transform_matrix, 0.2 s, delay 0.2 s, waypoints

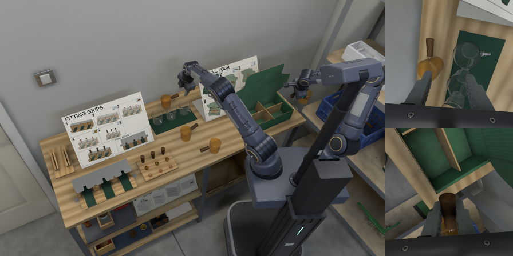R 468 -101 1063, 33 -10 -94, 94 5 32, 19. L 555 533 1049, 27 15 -95, -83 -47 -31, 50. Base. Camera -772 651 2323, 63 -9 -77, -8 -100 5
right matrix: -0.018 0.944 0.328 0.468 0.994 0.053 -0.100 -0.101 -0.112 0.324 -0.939 1.063; gripper: 0.019
left matrix: 0.493 -0.826 0.273 0.555 -0.870 -0.470 0.148 0.533 0.006 -0.310 -0.951 1.049; gripper: 0.050
base: 0.000 0.000 0.000

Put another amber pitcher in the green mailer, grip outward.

right matrix: -0.017 0.944 0.328 0.469 0.993 0.054 -0.103 -0.091 -0.115 0.324 -0.939 1.063; gripper: 0.000
left matrix: 0.492 -0.826 0.274 0.566 -0.870 -0.470 0.146 0.537 0.008 -0.310 -0.951 1.044
